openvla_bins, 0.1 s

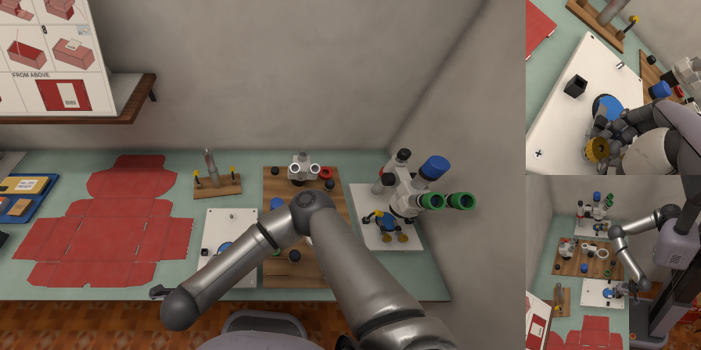R -120 266 595, 1 59 81, 38 -75 54, 9, tips 6 29 103, 20 53 105, 4 49 103, -8 34 48. Base. Camera 682, 0 -59 -81

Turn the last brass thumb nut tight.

128 128 128 128 128 128 0 123 129 128 128 129 129 128 126 127 128 128 128 128 128 128
